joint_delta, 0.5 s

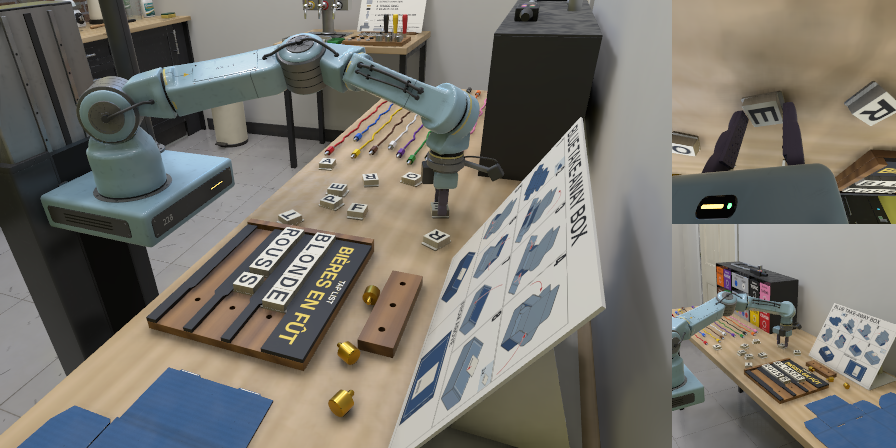R joints -33 78 -66 57 39 93 115, 729 116 23, 0 1 -100, 31 -95 -1, 43. Torso joints 512. Base. Camera 868 -736 473, -34 80 -49, 93 38 -4

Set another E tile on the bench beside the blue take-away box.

R500501500500501499503461
